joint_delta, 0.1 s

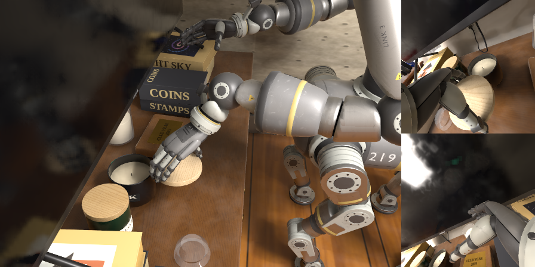R joints 15 23 -25 129 -5 -8 86, 530 -17 251, 35 90 -25, 94 -34 10, 81, tips 13 -10 103, 18 89 104, 3 90 105, -11 90 102, -24 88 86. L joints 18 26 -5 124 -12 -65 64, 537 289 101, 8 -7 -99, -79 -61 -3, 81, tips 13 16 100, 18 -95 101, 3 -96 102, -10 -93 100, -24 -86 87. Torso joints 44. Camera 402 858 643, 11 -78 -62, -99 -14 0

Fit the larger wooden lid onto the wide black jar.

L585516478466547479460499t498484504i499512504m501509502r501503501l500500500
